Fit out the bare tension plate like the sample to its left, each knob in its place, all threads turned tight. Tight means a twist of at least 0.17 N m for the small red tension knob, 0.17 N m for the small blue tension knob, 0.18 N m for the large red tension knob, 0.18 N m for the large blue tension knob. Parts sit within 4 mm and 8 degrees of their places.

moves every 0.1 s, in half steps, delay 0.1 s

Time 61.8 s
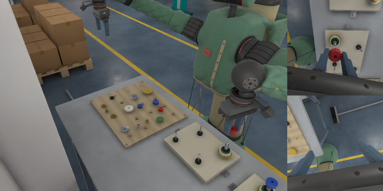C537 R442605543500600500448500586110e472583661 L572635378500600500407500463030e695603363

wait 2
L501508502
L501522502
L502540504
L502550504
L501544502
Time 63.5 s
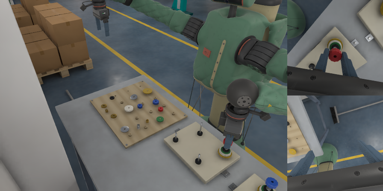C537 R442605543500600500448500586110e472583661 L572650378500600500460500408030e697609363

L501500502500546500500
L501500502500592500500e496494497
L501500502500612500500
L501500502500612500500
L501500502500612500500e495490498
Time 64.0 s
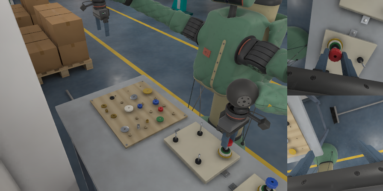C537 R442605543500600500448500586110e472583661 L572650378500600500410500457030e697609363

L501500502500616500500
L501500502500616500500
L501500502500616500500
L501500502500614500500
L501500502500612500500e490490498
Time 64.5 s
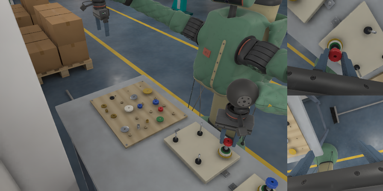C537 R442605543500600500448500586110e472583661 L572650378500600500416500555030e697609363

L501500502500614500500
L501500502500612500500
L501500502500614500500
L501500502500616500500
L501500502500616500500e492494497
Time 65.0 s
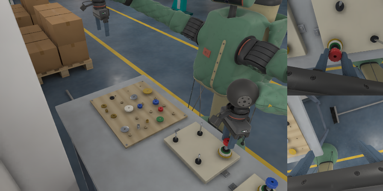C537 R442605543500600500448500586110e472583661 L572650378500600500503500600030e697610363

L501500502500612500500
L501500502500612500500
L501500502500614500500e492494497
L501500502500612500500
L501500502500614500500
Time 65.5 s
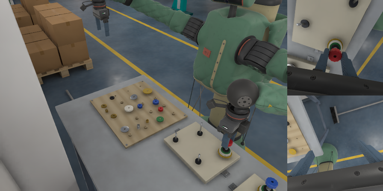C537 R442605543500600500448500586110e472583661 L572650378500600500581500558030e697610363

L501500502500612500500
L501500502498614501500e490494498
L501500502498614501500
L501500502500616500500
L501500502500614500500
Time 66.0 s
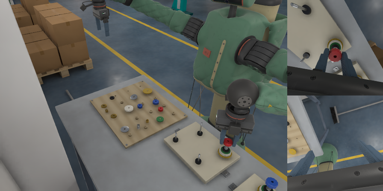C537 R442605543500600500448500586110e472583661 L572650378500600500588500452030e697610363

L501500502500612500500e492494497
L501500502500612500500
L501500502498614501500
L501500502500592500500e492492497
L501500502500550500500
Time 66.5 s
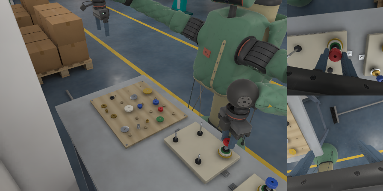C537 R442605543500600500448500586110e472583661 L572650378500600500510500401030e697610363

hold
L501500502500502500500
hold
hold
L501500502500498500510
L501500502500498500509
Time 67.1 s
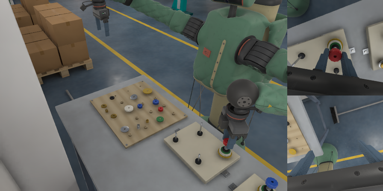C537 R442605543500600500448500586110e472583661 L572650378500600500503500400030e697610363

hold
hold
L502494504498478501500
L502494504498436501500
L501494502500404500500
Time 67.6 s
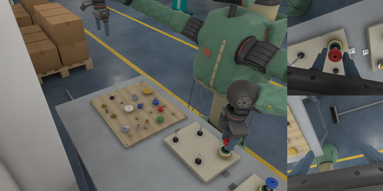C537 R442605542500600500448500586110e472583661 L572650378500600500514500401039e697610363

L501496502500388500500
L501496502500388500500e490486498
L501496502500386500500
L501496502500386500500
L501498502500386500500
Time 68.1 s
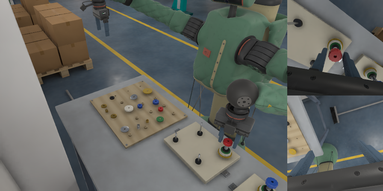C537 R442605543500600500448500586110e472583661 L572650378500600500591500459039e697609363

L501498502500388500500
L501496502500388500500e492492497
L502498504500386500500
L501496502500386500500
L503498501500388500500e495494498
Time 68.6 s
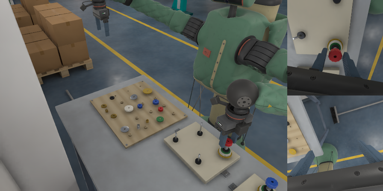C537 R442605542500600500448500586110e472583661 L572650378500600500583500556039e697610363

L501496502500388500500
L501496502500388500500
L501496502500386500500
L501498502500388500500e490488498
L501496502500386500500
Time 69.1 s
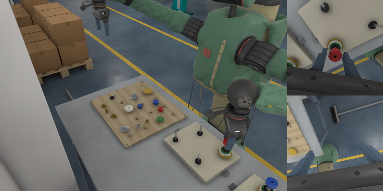C537 R442605543500600500448500586110e472583661 L572650378500600500495500600039e697609363

L501496502500390500500
L502498504500388500500
L501498502500386500500e492492497
L501496502500386500500
L501496502500388500500
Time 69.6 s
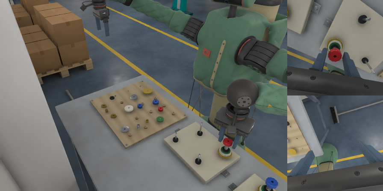C537 R442605542500600500448500586110e472583661 L572650378500600500413500549039e697609363

L502498504500388500500e492492497
L501498502500402500500
L501496502498442501500
L503498501500480500481
hold
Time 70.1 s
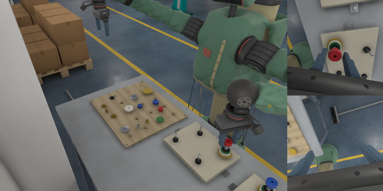C537 R442605543500600500448500586110e472583661 L572650378500600500403500475039e697609363

L501496502
hold
hold
hold
L501496502498514501500
L501496502498554501500
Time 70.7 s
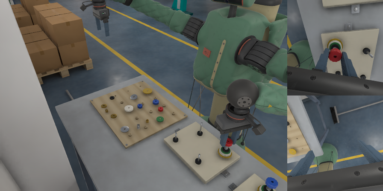C537 R442605542500600500448500586110e472583661 L572650378500600500403500475030e697609363

L501496502500592500500
L502496504500610500500e490488498
L502496504500614500500
L502496504500614500500
L502496504500612500500
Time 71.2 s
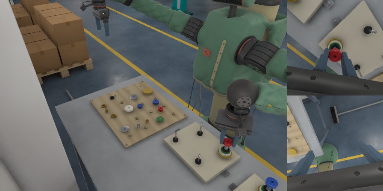C537 R442605542500600500448500586110e472583661 L572650378500600500417500556030e697609363

L502496504500616500500
L502496504500616500500e492494497
L501496502500612500500
L501496502500614500500
L501496502500614500500e492494497
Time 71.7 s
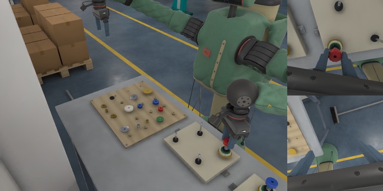C537 R442605543500600500448500586110e472583661 L572650378500600500505500600030e697610363

L501496502500612500500
L501496502500614500500
L501496502500612500500e492494497
L501496502500614500500
L501496502500612500500
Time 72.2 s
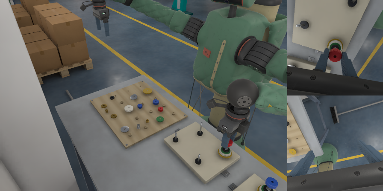C537 R442605542500600500448500586110e472583661 L572650378500600500582500557030e697610363

L501496502500614500500e490488498
L501496502500614500500
L501496502500612500500
L501496502499614498500
L501496502499612498500
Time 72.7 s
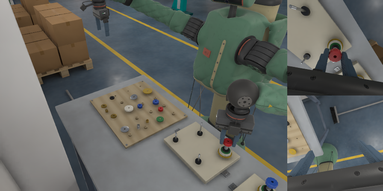C537 R442605542500600500448500586110e472583661 L572650378500600500587501450030e697610363

L501496502500612500500
L501496502498610501500e490492498
L501496502498608501500
L501496502498570501500
hold
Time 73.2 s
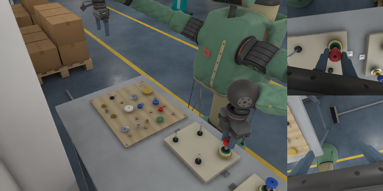C537 R442605542500600500448500586110e472583661 L572650378500600500508500400030e697610363

hold
hold
L501496502498500501510
L501496502498500501509
hold
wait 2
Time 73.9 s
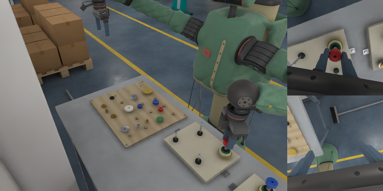C537 R442605542500600500448500586110e472583661 L572650378500600501504501400038e697610363

hold
L501498502499476498500
L501498502500432500500
L501498502500400500500e492490497
L501496502500388500500
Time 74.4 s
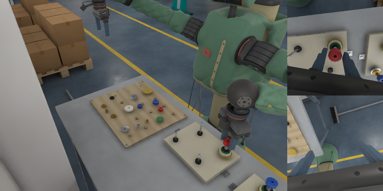C537 R442605542500600500448500586110e472583661 L572651378500600500543500410039e697610363

L501496502500386500500
L502498504500388500500
L502498504500386500500e490488498
L501496502500386500500
L501494502500388500500
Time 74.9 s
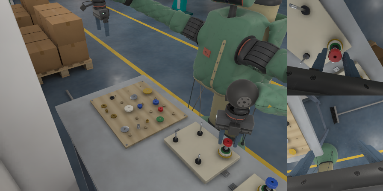C537 R442605542500600500448500586110e472583661 L572650378500600500599500489039e697609363

L501496502500386500500
L501498502500386500500
L501498502500388500500e492492497
L501496502500388500500
L501496502500388500500
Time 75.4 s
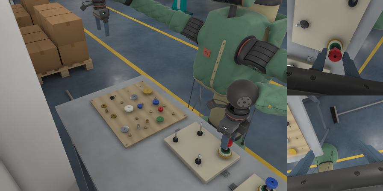C537 R442605542500600500448500586110e472583661 L572650378500600500569500573039e697610363

L501498502500388500500
L501496502500388500500e490488498
L501496502500388500500
L501496502500388500500
L502498504500386500500
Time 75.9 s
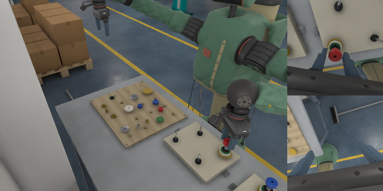C537 R442605543500600500448500586110e472583661 L572650378500600500464500593039e697609363

L501498502500388500500e492492497
L501498502500388500500
L501496502500388500500
L502496504500386500500e496494497
L501496502498386501500
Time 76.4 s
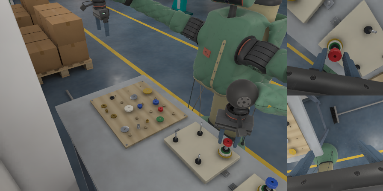C537 R442605542500600500448500586110e472583661 L572650378500600500402500519039e697609363

L501496502498404501500
L501498502500444500500
L501496502500482500481
L501496502500498500500
hold
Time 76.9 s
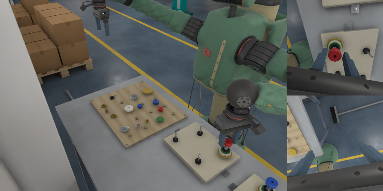C537 R442605542500600500448500586110e472583661 L572650378500600500403500474035e697609363

hold
L501498502
hold
L501498502500518500500
L501498502500560500500e495488498
L501498502500596500500
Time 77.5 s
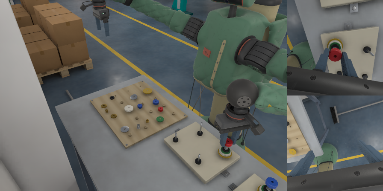C537 R442605543500600500448500586110e472583661 L572650378500600500400500492030e697609363

L501498502500612500500
L501498502500612500500
L501498502500612500500
L501498502500614500500e490490498
L501498502500616500500
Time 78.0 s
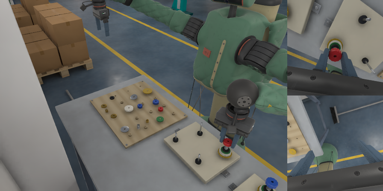C537 R442605542500600500448500586110e472583661 L572650378500600500440500580030e697609363

L501498502500614500500
L501498502500612500500
L501498502500610500500
L501498502500612500500e490488498
L501498502500616500500
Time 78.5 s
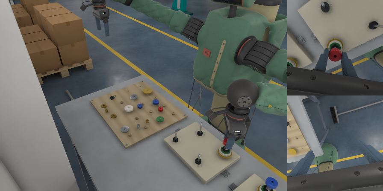C537 R442605542500600500448500586110e472583661 L572650378500600500537500593030e697610363

L501498502500612500500
L501498502500614500500
L501498502500612500500
L501498502500612500500e492492497
L501498502500612500500
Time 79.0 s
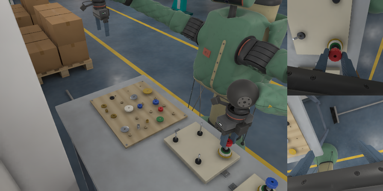C537 R442605543500600500448500586110e472583661 L572650378500600500598500517030e697610363

L501498502500612500500
L501498502500614500500
L501498502498614501500e490490498
L501498502498612501500
L501498502500610500500
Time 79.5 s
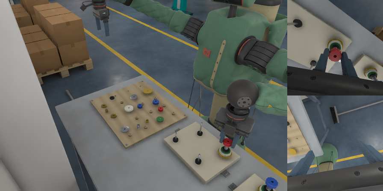C537 R442605543500600500448500586110e472583661 L572650378500600500566500425030e697610363

L501498502500612500500
L501498502500604500500
L501498502498562501500
L501498502498524501500
hold
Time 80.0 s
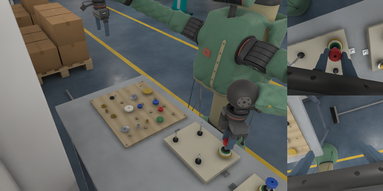C537 R442605543500600500448500586110e472583661 L572650378500600500504500400030e697610363

hold
L501498502500500500510
L501498502500500500508
hold
hold
L502496504498490501500
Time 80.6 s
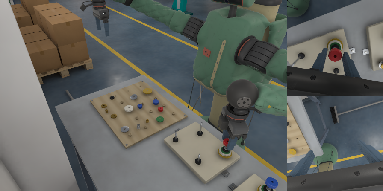C537 R442605542500600500448500586110e472583661 L572651378500600500503500400038e696610363

L502496504498450501500e495490498
L501496502500410500500
L501496502500392500500
L501498502500388500500
L501498502500386500500e492492497
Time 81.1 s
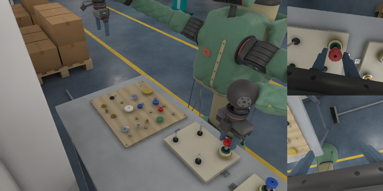C537 R442605543500600500448500586110e472583661 L572651378500600500562500422038e697610363

L501496502500386500500
L501494502500386500500
L501496502500386500500
L501498502500390500500e495488498
L501498502500386500500
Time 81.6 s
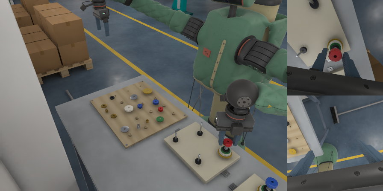C537 R442605543500600500448500586110e472583661 L572651378500600500599500512038e697610363

L501496502500386500500
L501498502500388500500
L501496502500390500500
L502496504500388500500e495490498
L501496502500386500500
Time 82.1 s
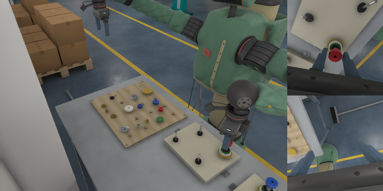C537 R442605542500600500448500586110e472583661 L572651378500600500542500591038e697610363

L501496502500388500500
L501498502500388500500
L501498502500386500500
L501496502500384500500e492490497
L504498503500388500500
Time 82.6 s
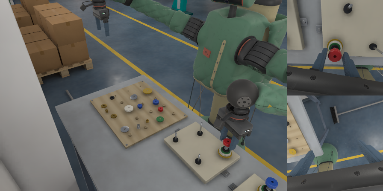C537 R442605542500600500448500586110e472583661 L572651378500600500445500583038e697610363

L502496504500386500500
L501498502500386500500e492492497
L501496502500388500500
L501496502500394500500
L501498502500430500500
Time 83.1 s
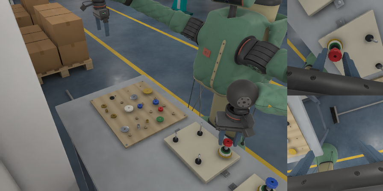C537 R442605543500600500448500586110e472583661 L572650378500600500400500497038e697609363

L501498502500468500481
hold
hold
hold
L501496502498506501500
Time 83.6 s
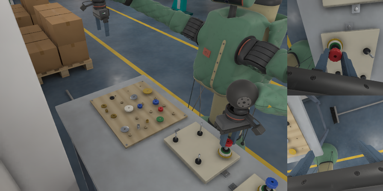C537 R442605542500600500448500586110e472583661 L572651378500600500403500474030e697610363

L501496502498542501500
L501496502500584500500e492490497
L501496502500608500500
L501496502500614500500
L501496502500614500500
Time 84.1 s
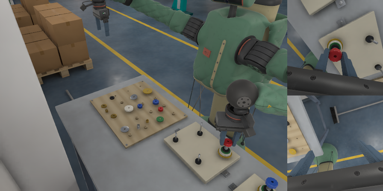C537 R442605543500600500448500586110e472583661 L572651378500600500406500533030e697610363

L501496502500612500500e495488498
L501496502500612500500
L501496502500612500500
L501496502500612500500
L501496502500614500500
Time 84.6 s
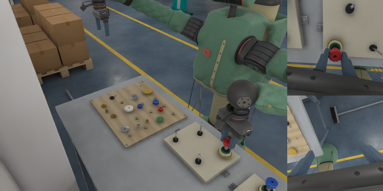C537 R442605542500600500448500586110e472583661 L572651378500600500479500598030e697610363

L501496502500612500500
L501496502500612500500e490488498
L501496502500614500500
L501496502500614500500
L501496502500614500500
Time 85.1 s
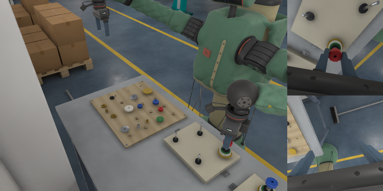C537 R442605542500600500448500586110e472583661 L572651378500600500565500576030e697609363

L501496502500614500500
L501496502500610500500e492492497
L501496502500614500500
L501496502500614500500
L502496504500612500500
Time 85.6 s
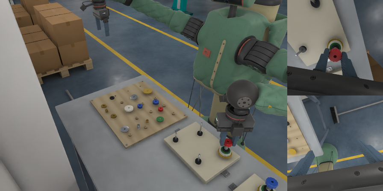C537 R442605542500600500448500586110e472583661 L572651378500600500599500485030e697610363

L502496504500614500500e492492497
L502496504500612500500
L502496504500612500500
L501496502500612500500
L501496502500582500500
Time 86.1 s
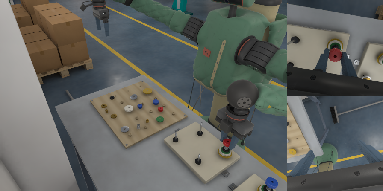C537 R442605542500600500448500586110e472583661 L572651378500600500530500405030e697611363

L501496502500538500500
hold
hold
L501496502500500500510
L501496502500500500509
hold
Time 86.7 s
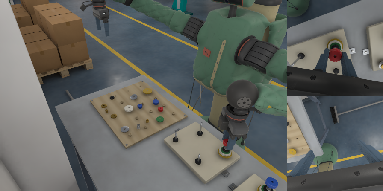C537 R442605542500600500448500586110e472583661 L572651378500600500504500400030e697611363

hold
L502496504500486500500e490488498
L502496504500444500500
L501496502498406501500
L503498501500390500500
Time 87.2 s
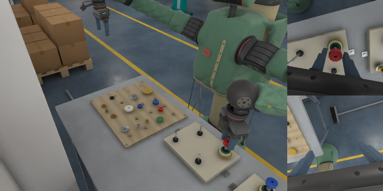C537 R442605543500600500448500586110e472583661 L572651378500600500529500404039e697610363

L501498502500384500500e492492497
L501496502500384500500
L501496502500384500500
L501498502500384500500e492492497
L501498502500386500500
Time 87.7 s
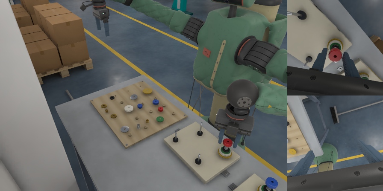C537 R442605543500600500448500586110e472583661 L572651378500600500597500476039e697610363

L501496502500384500500
L502498504500386500500
L501496502500384500500e490486498
L501496502500386500500
L501494502500386500500
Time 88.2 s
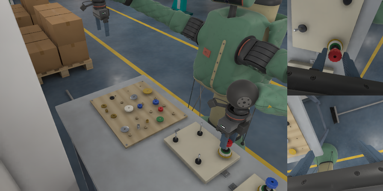C537 R442605542500600500448500586110e472583661 L572651378500600500576500565039e697610363

L502498504500386500500
L501498502500384500500
L501498502500384500500e492490497
L501496502500386500500
L501496502500384500500
